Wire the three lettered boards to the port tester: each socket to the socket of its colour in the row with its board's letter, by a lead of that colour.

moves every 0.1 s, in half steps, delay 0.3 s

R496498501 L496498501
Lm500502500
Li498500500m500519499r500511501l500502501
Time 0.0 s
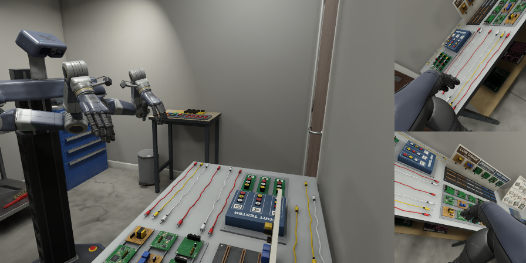C515 R422562461500600500574500433096t515488623i521606624m504606625r487607622l472604602e371564523 L447570552500600500426500567096t515512623i521394624m504394625r487393622l472396602e417568629

Li496500500m500544485r500542494l502524507
Li495500500m501554462r502563467l506554496
Lm502540457r503550448l507560468
Li498500500m502517470l505537455
Lm501504488l501510466
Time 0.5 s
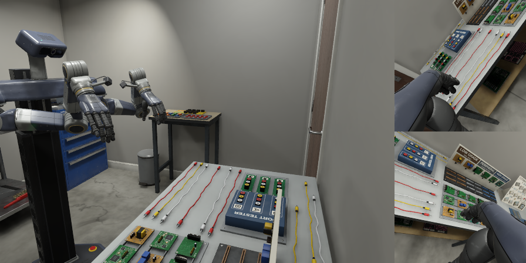C515 R422562461500600500574500433096t515488623i521606624m504606625r487607622l472604602e371564523 L447570553500600500426500567091t515512623i519394624m504417622r487411622l472403606e417568629

Lm500501494l500500486
Lm500500495r500499495l500499494
Rm500498500
Ri498500500m500481499r500489501l500498501
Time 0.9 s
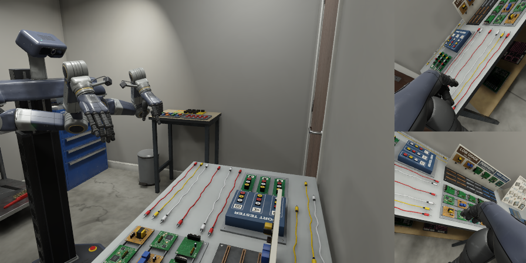C515 R422562461500600500574500433096t515488623i521606624m504606625r487607622l472604602e371564523 L447570553500600500425500567071t515512623i515395624m506457579r490461571l479462566e417568629

Ri496500500m500456485r500458494l502476507
Ri495500500m502445462r502437467l506446496
Rm502460457r503451448l507440468
Ri498500500m502484470l505463455
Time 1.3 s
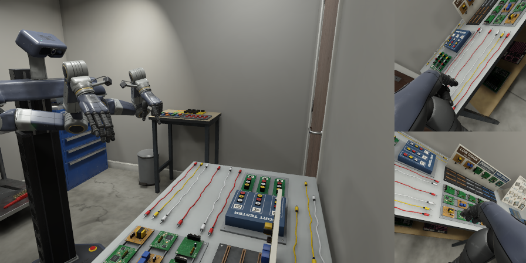C515 R422562461500600500574500433096t515488623i521606624m504600625r487604622l472604603e371564523 L447570553500600500426500567072t515512623i515394624m506457574r490460566l479461560e417568629

Rl501490466
Rm500499494l500500486
Rt500501500i500499500m500500495r500500495l500501494 Lt500499500i500501500
Rt500509501i500491501 L501502494498502498500t500491502i500509502
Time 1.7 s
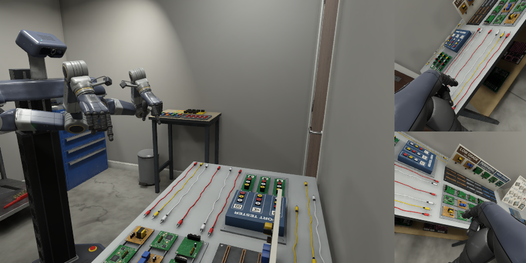C515 R422562461500600500574500433071t515488623i516604624m506544581r490540574l479538576e371564523 L447570553500600500426500567072t515512623i515394624m506457574r490460566l479461560e417568629

Rt500514501i500488501 L506504485495504495500t500487501i500512501
Rt500514499i500485495 L512510472493506493500t500486499i500515496
R498500498t500512493i500486489 L520516460490510489500t500489495i500512492
Rt500513485i500487483 L526520451488514488500t500489488i501513483
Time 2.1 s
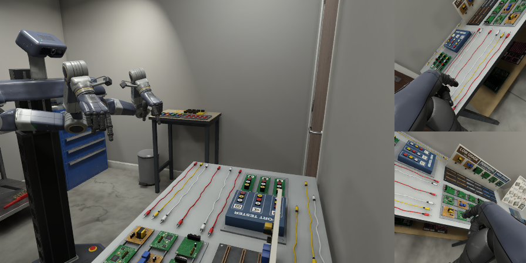C515 R422562461500600500574500433067t515491624i515602625m506544574r490540567l479539560e371564523 L448570552500600499426501567067t515509624i515398625m506457574r490460566l479461560e417569629

Rt501510485i501489488 L529522445486514486500t501489484i501511486
Rt501511489i501490494 L526520449486512486500t501490488i501510492e505542479
Rt501511495i501490499 L520516460488510488500t501488493i501510498
Rt501510498i501495500 L514510473490508491500t500490498i501511500
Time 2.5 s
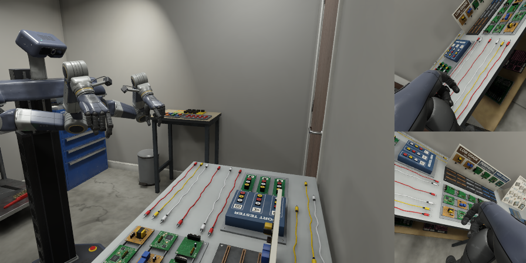C515 R422562461500600500574500433037t515510617i516581614m506544574r490540566l479539560e371564523 L452574544507599492431510572039t515492619i516418616m506457574r490460566l479461560e419576625

Rt501509500i501495500 L507506483495504493500t501489499i501505500
Rt500502500i500497499l500500499 L504502489497502496500t500496500i499500500
Rt500506497i502488495m500500498r500501498l500500498 L499500494498502498500t500498498i501507497m500500499r500500498l500500498
Rt500499500i500498500m500500501r500501500l501500500 Lt500503500i500502500m500500501r499500500l501500500
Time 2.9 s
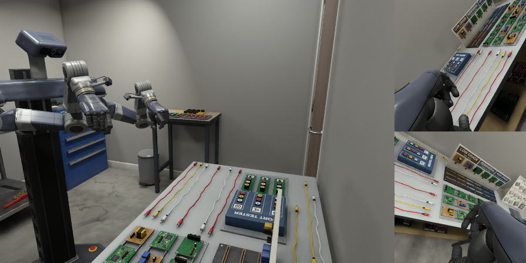C515 R422562461500600500574500433018t517524606i517569608m506544574r490540566l479539560e371564523 L458578534514598483439522576018t517477607i517432608m506457574r490460566l479461560e420583621

Rt501501501m500500501 Lt500499500m500500501r500500501
Rt501506498i501495499m500499500r500500499l501500500 Lt501493498i501506498m500500499r500499500l501500500
Rt502516493i503485493m500500497r500500497l500500497 Lt502483493i503515492m500500497r500500497l500500497
R496498501t500499500i500502501m500500501r500499500l499500500 Lt500498499i500502499m500499500r500500499l500500499
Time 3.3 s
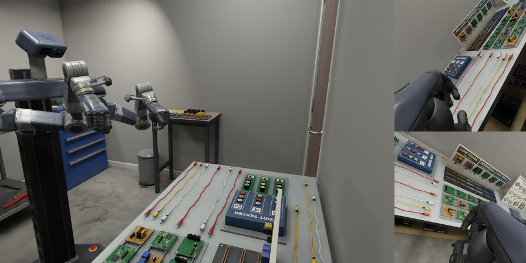C515 R422562461500600500574500433009t517529606i518562606m506544574r490541566l479539559e371564523 L459578533515597481440524576012t517474606i518436607m506457574r490460566l479461559e420585620

R494498499m500500502l500500501 L496496501t500505503i499492504m500500502r500500501l500500501
Rt499491504m500500502r500500502 L494496501i498490505
hold
R496498501i499501500
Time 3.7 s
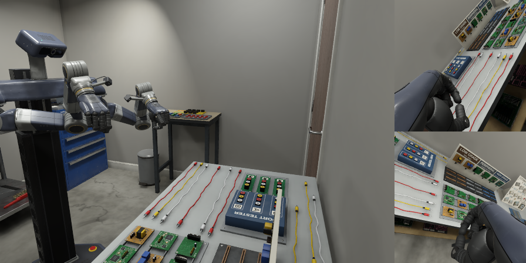C515 R422562461500600500574500433000t519538602i520554603m506543572r490540564l479539558e371564523 L459578533515597481440524576000t518462602i520446603m506457572r490460564l479461558e420585620

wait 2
R498498498500500498500
R497494492499500496500
R498488486501502494500e506502487
R499482480500504490500e509502480
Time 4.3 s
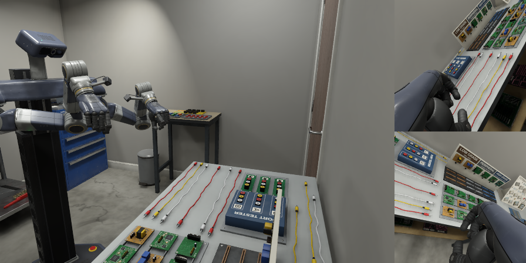C515 R421562461500600500574500433010t518529606i518565608m506543574r490540566l479539559e371564523 L459578533515597481440524576009t518470607i518436608m506457574r490460566l479461559e420585620

R500478474500504486500e510502476
R498472466499504482500e511506470
R498464460498504478500e514504461
R497458456498504476500e514506459
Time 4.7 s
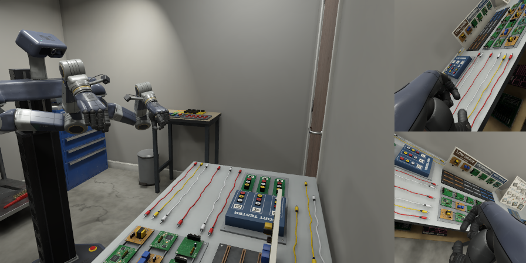C515 R422560458504600500573497432010t518529606i518565608m506543574r490540566l479539559e372564520 L459578533515597481440524576009t518470607i518436608m506457574r490460566l479461559e420585620

R494452452498506474500e514506451
R492444449495506470500e513510445
R487440447493504469500e512512437
R484436450489500469500e509510434
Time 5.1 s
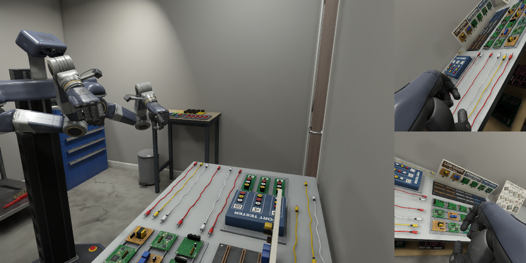C515 R423552450520598498570485430010t518529606i518565608m506543574r490540566l479539559e375565513 L459578533515597481440524576009t518470607i518436608m506457574r490460566l479461559e420585620

R482436454487498470500e506514436
R485442460483494472500e502518435
R489450469480488477500e498524436
R492460477478484479500e493526434
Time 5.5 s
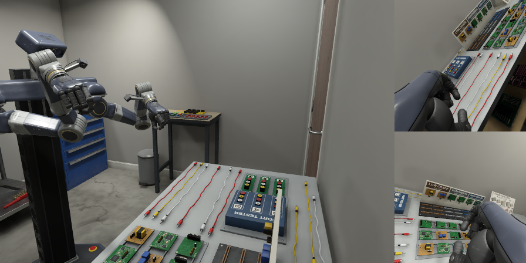C515 R422539438541591492562466430010t518529606i518565608m506543574r490540566l479539559e377566499 L459578533515597481440524576009t518470607i518436608m506457574r490460566l479461559e420585620

R495468485475480482500e490530437
R499474492473476484500e486530439
R498476498471474486500e480536436
R494482503471474486500e476534439
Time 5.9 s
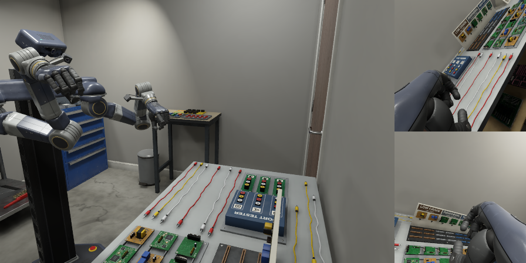C515 R421528431557580484559445441010t518529606i518565608m506543574r490540566l479539559e377570485 L459578533515597481440524576009t518470607i518436608m506457574r490460566l479461559e420585620

R491488508470472489500e472536442
R492490513464470490500e465540437
R502496524453470496500e457542432
R521510531442474505500e453536435
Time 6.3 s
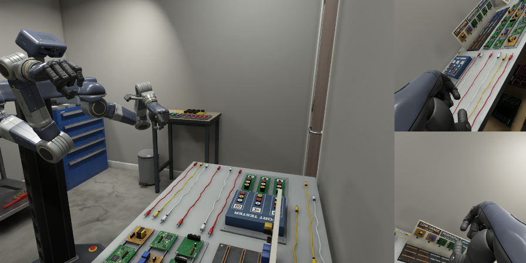C515 R421522430569570479562429466010t518529606i518565608m506543574r490540566l479539559e373577471 L459578533515597481440524576009t518470607i518436608m506457574r490460566l479461559e420585620

R537524530437482512500e452530441
R535532517442490516500e450522439
R507524491459498511500e439510427
R468506465481504505500e430498418
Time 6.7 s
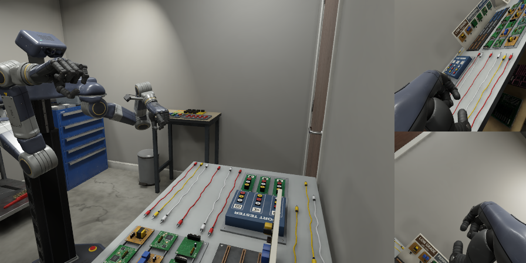C515 R423522434575560471564423506010t518529606i518565608m506543574r490540566l479539559e364586457 L459578533515597481440524576009t518470607i518436608m506457574r490460566l479461559e420585620

R441498451494508501500e422490419
R433498452502508500500e415488425
R436506456505510503500e410486434
R437514460507510505500e406484442
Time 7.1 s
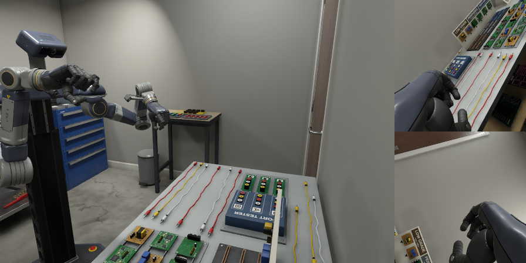C515 R425526432570554454570435530010t518529606i518565608m506543574r490540566l479539559e351588442 L459578533515597481440524576009t518470607i518436608m506457574r490460566l479461559e420585620

R437524462507510507500e401486451
R437530464510510511500e398486460
R436536466512510512500e398484470
R434542468514512512500e395486479
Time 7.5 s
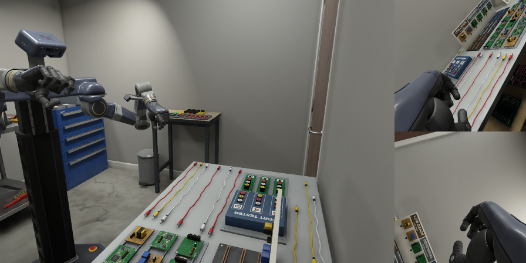C515 R411528422565557450573436523010t518529606i518565608m506543574r490540566l479539559e332585427 L459578533515597481440524576009t518470607i518436608m506457574r490460566l479461559e420585620

R434548470514512514500e395484487
R437550474516514514500e400484496
R437552476518514513500e405486503
R436554480520514513500e409486511
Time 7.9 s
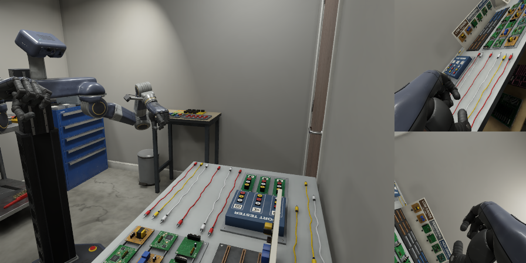C515 R398537415556566450580441512010t518529606i518565608m506543574r490540566l479539559e309582420 L459578533515597481440524576009t518470607i518436608m506457574r490460566l479461559e420585620

R435554484522514513500e411486516
R435552488522514511500e414486522
R438552490522516511500e423486525
R442548493522516511500e432486527
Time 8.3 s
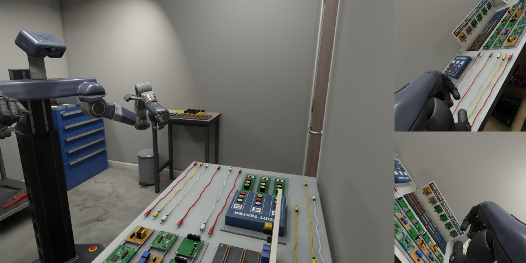C515 R384549409544577455586449496010t518529606i518565608m506543574r490540566l479539559e287579421 L459578533515597481440524576009t518470607i518436608m506457574r490460566l479461559e420585620

R444546495522514509500e438486530
R445544499521514507500e444488531
R448540502521514507500e448490531
R454536503519514507500e454488530
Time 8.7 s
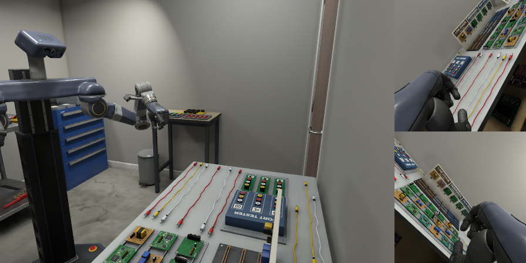C515 R370561407533587464588458478010t518529606i518565608m506543574r490540566l479539559e270577426 L458578533515597481440524576009t518470607i518436608m506457574r490460566l479461559e420585620

R458532505517512505500e460490529
R462528506515510504500e466492528
R468522505514510502500e473492523
R473518506512510502500e477492520
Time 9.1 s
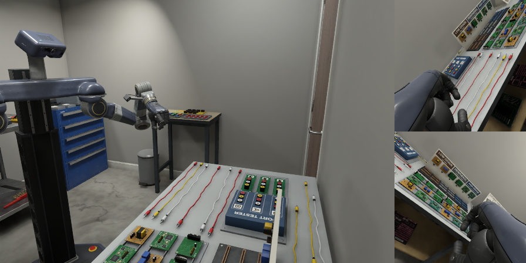C515 R359570408525594475586467462010t518529606i518565608m506543574r490540566l479539559e258575433 L458578533515597481440524576009t518470607i518436608m506457574r490460566l479461559e420585620

R477516506511508502500e481494517
R483512505507504503500e486496512
R488508504504502501500e493498507
R494504503502502500500e497498505
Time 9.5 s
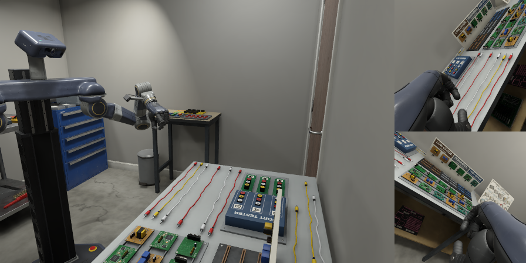C515 R352576409522596484584473452010t518529606i518565608m506543574r490540566l479539559e251573439 L458578533515597481440524576009t518470607i518436608m506457574r490460566l479461559e420585620

R496500503
hold
hold
hold
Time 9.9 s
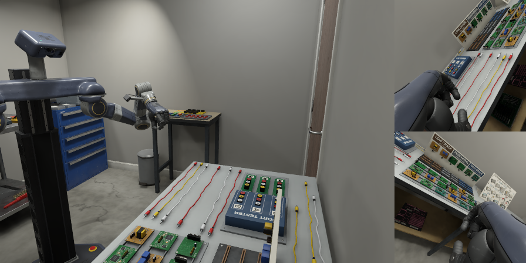C515 R349578410521597487583476449010t518529606i518565608m506543574r490540566l479539559e249573441 L458578533515597481440524576009t518470607i518436608m506457574r490460566l479461559e420585620

hold
hold
R500498502
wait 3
R498506502e502506498 L498504500e502502502
R498520502e502520498 L498518500e502516502
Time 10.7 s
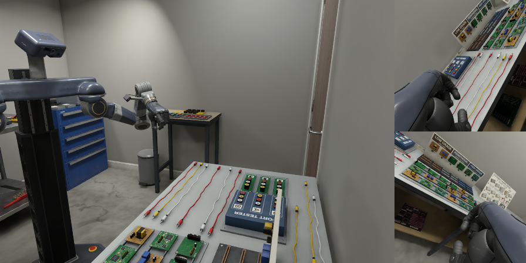C515 R349578410521597487582476449010t518529606i518565608m506543574r490540566l479539559e249573441 L458578533515597481440524576009t518470607i518436608m506457574r490460566l479461559e420585620

R498532500e502532498 L498532502e500532500
R498536500e502536498 L500538502e500538498
R498530502e502532498 L500532502e502532498
R498516502 L498516500
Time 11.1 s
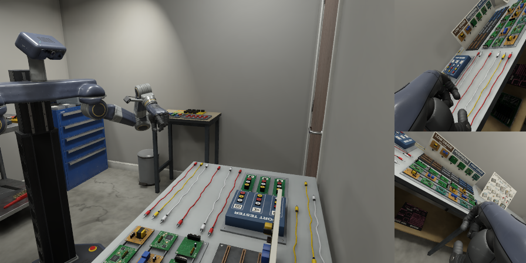C515 R349581410521597487583476449010t518529606i518565608m506543574r490540566l479539559e249575441 L458581533515597481440524576009t518470607i518436608m506457574r490460566l479461559e420586620

hold
hold
L498500502
hold
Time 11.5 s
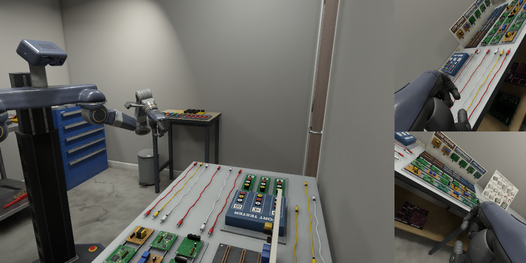C515 R349586410521597487582476449010t518529606i518565608m506543574r490540566l479539559e249581441 L459586533515597481440524576009t518470607i518436608m506457574r490460566l479461559e420593620

hold
B504502502
B511505508
B521509514
B530513520
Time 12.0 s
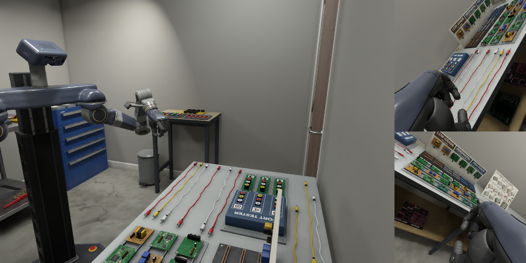C515 R349587410521597487583476449010t518529606i518565608m506543574r490540566l479539559e249581441 L459586533515597481440524576009t518470607i518436608m506457574r490460566l479461559e420593620

B539517526
B545520531
B551522534
B555524537
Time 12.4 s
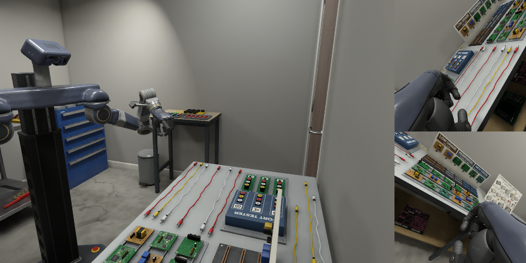C515 R362586408522597488584475452010t518529606i518565608m506543574r490540566l479539559e262581436 L466586535516597481437525574009t518470607i518436608m506457574r490460566l479461559e426593621

B558526540
B559527541
B559527541
B557527539
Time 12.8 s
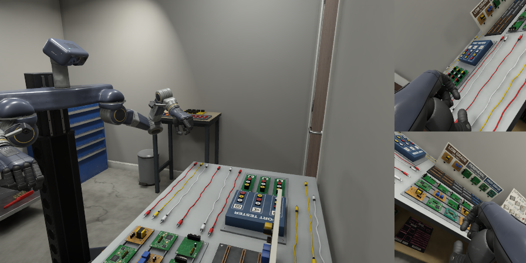C515 R399587406522597490589475461010t518529606i518565608m506543574r490540566l479539559e296581423 L490586543518597483430524567009t518470607i518436608m506457574r490460566l479461559e440593624

R496498504500500500500 B554525537
B550522534
B545519531
R496498499 B538517526
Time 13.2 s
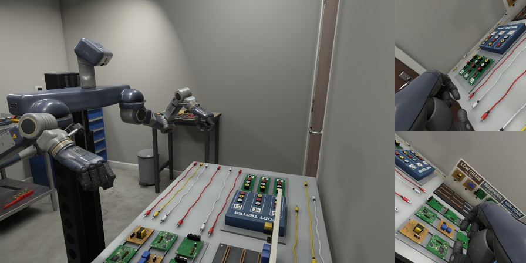C515 R443587408523597493593476473010t518529606i518565608m506543574r490540566l479539559e338581413 L516586556519597486422524558009t518470607i518436608m506457574r490460566l479461559e456593630

R496498499 B529513520
B520509514
B511505508
hold
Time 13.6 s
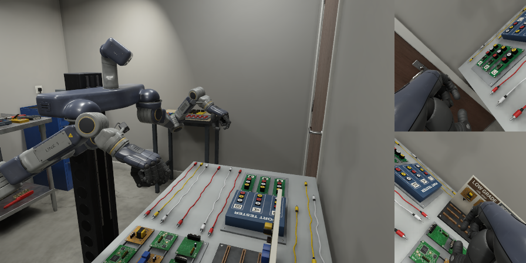C515 R476587414523597495595476481010t518529606i518565608m506543574r490540566l479539559e371581408 L535587568521597487417524550009t518470607i518436608m506457574r490460566l479461559e468593636

hold
hold
hold
hold
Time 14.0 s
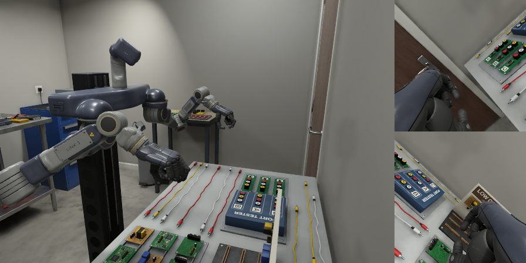C515 R486586417524597496596476484010t518529606i518565608m506543574r490540566l479539559e381581408 L540586572521597488416524548009t518470607i518436608m506457574r490460566l479461559e471593638

hold
hold
hold
E499501
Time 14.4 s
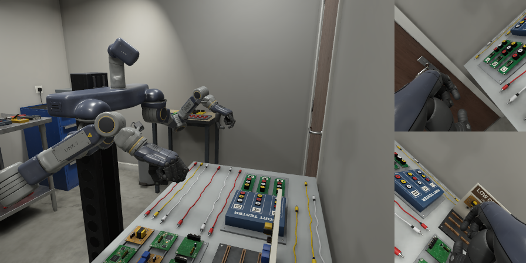C515 R485587416524597496596476484010t518529606i518565608m506543574r490540566l479539559e381581408 L540586572521597488416524548009t518470607i518436608m506457574r490460566l479461559e471593638

E484506
E455516
E423528
E400536
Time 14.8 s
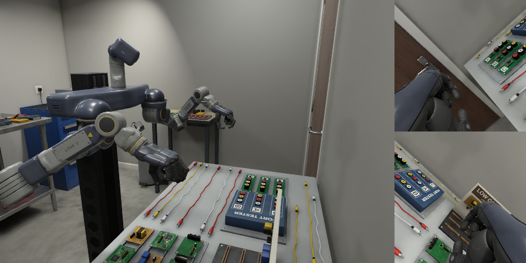C515 R485587416524597496596476484010t518529606i518565608m506543574r490540566l479539559e381581408 L540586572521597488416524548009t518470607i518436608m506457574r490460566l479461559e471593638

E397537
E415531
E447519
hold
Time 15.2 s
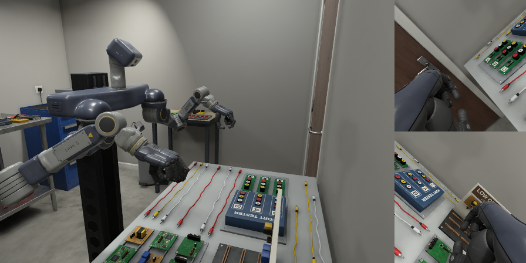C515 R485587416524597496596476484010t518529606i518565608m506543574r490540566l479539559e381581408 L540586572521597488416524548009t518470607i518436608m506457574r490460566l479461559e471593638

hold
hold
hold
hold
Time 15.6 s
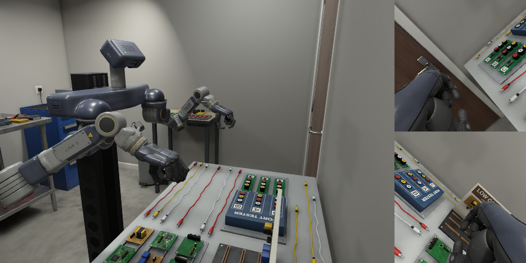C515 R485587416524597496596476484010t518529606i518565608m506543574r490540566l479539559e381581408 L540586572521597488416524548009t518470607i518436608m506457574r490460566l479461559e471593638

hold
R501500502498500501500 L499502496502498499500
R506504504495502504500 L499504492506498500500
R510508509489504506500 L500506487513496500500
R515510512486504509500 L500510481516494498500
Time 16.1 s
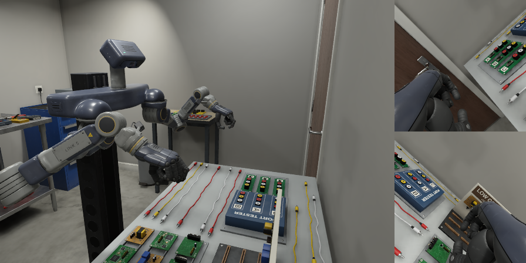C515 R485587416524597496596476484010t518529606i518565608m506543574r490540566l479539559e381581408 L540586572521597488416524548009t518470607i518436608m506457574r490460566l479461559e471593638

R521516516479506512500 L500516470524492496500
R528522520474508516500 L502522463530488496500
R531528523470510517500 L502526459533488497500
R534530524470510517500 L504530456535488496500
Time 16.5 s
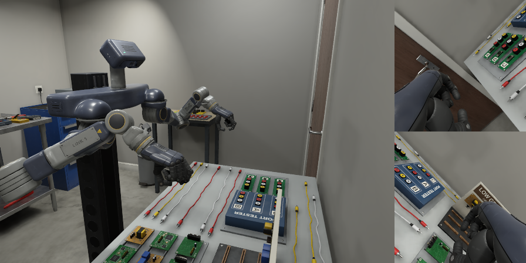C515 R488589418518597487597480483010t518529606i518565608m506543574r490540566l479539559e385577405 L540589568522597499414520547009t518470607i518436608m506457574r490460566l479461559e475589638

R534534524468510518500e608440487 L504534456537486495500e590436449
R531538523468510518500 L502538459537486495500
R531542523468510518500 L502544459535486496500
R531550523470510517500 L502552457535488496500e581456405
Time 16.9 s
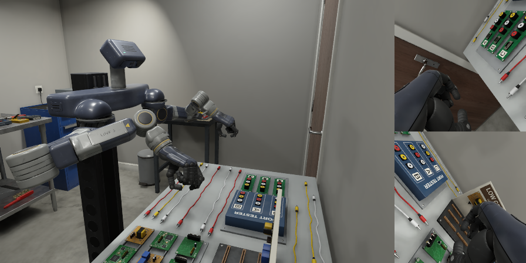C515 R495595422504594465597489480010t518529606i518565608m506543574r490540566l479539559e402565399 L542595560524594526410511543009t518470607i518436608m506457574r490460566l479461559e491577633

R533564522470510517500 L502566457535488496500e571444394
R531574521472510516500 L503574461532488495500e559444386
R521572516479506512500 L501572472524492496500e540466405
R510564511487504507500 L499564485515494499500e523500441
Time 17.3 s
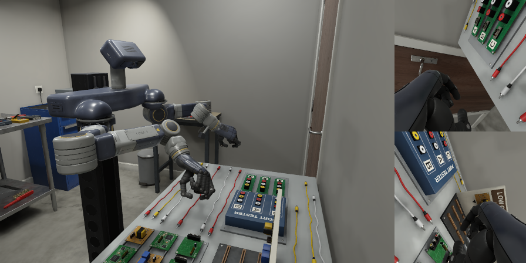C515 R502605426488582444596496474010t518529606i518565608m506543574r490540566l479539559e428557401 L543605552522582553406503535009t518470607i518436608m506457574r490460566l479461559e510566615

R502546506494502502500 L496546495
R499530504498500501500 L496530499502500499500
R497514503 L497516499
L497504499
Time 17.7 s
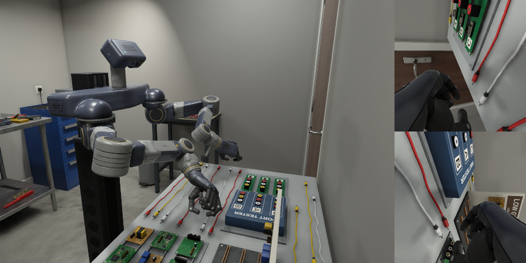C515 R506620428479572434595500470010t518529606i518565608m506543574r490540566l479539559e447561407 L543620547520572566404500529009t518470607i518436608m506457574r490460566l479461559e519559596

hold
hold
hold
hold
L499500503
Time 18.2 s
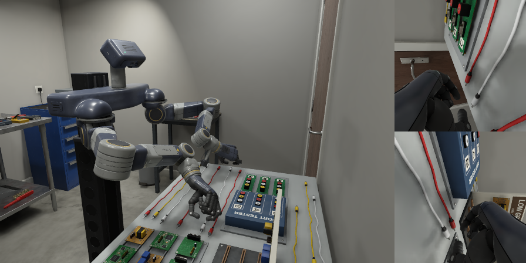C515 R506623428479572434595500470010t518529606i518565608m506543574r490540566l479539559e449564408 L543623547521572567404500529009t518470607i518436608m506457574r490460566l479461559e520562594

L501500502
hold
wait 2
R493514505500498500500 L496512501498498501500
R489526506 L496526501498496501500
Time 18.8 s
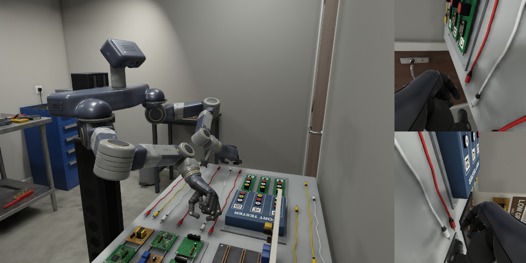C515 R506623428479572434595500470010t518529606i518565608m506543574r490540566l479539559e449564408 L543623547521572567404500530009t518470607i518436608m506457574r490460566l479461559e520562594

R491526505498498501500 L498530501
R495520504 L498526501
R491512503 L498516501
R485508505 L498506501
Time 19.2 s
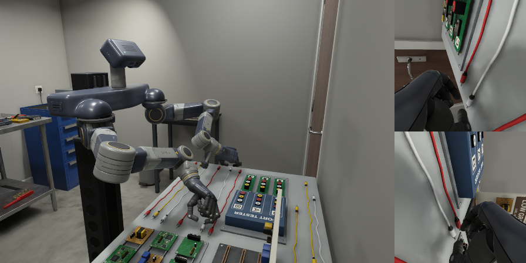C515 R505626429480572434596500471010t518529606i518565608m506543574r490540566l479539559e449565408 L543627547519572566404500528009t518470607i518436608m506457574r490460566l479461559e520564594

R484510503 L498504501
R486512503 L498508501
R492508503
Re502496499
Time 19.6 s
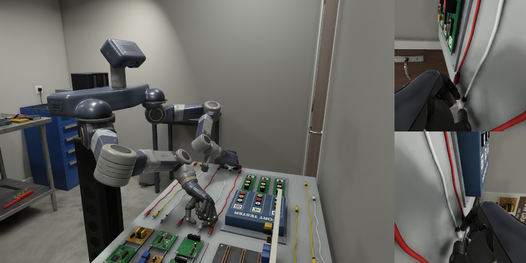C515 R503630430480572433596500471010t518529606i518565608m506543574r490540566l479539559e449568408 L543630547519572566404500528009t518470607i518436608m506457574r490460566l479461559e520567593

hold
hold
R498502501t500504500i500496500 L498502501t500496500i500504500
R498504501 Lt500495500i500505500
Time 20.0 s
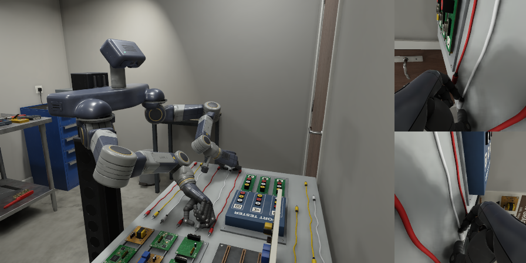C515 R502631430480572433596500471009t517530606i518565608m506543574r490540566l479539559e449568408 L543631547519572566404500528009t517470606i518436608m506457574r490460566l479461559e520567593

Rt500504500i500495500 L498502501
Ri500495500 Li501505500
hold
Rt500502500i500495500 Lt500498500i500505500
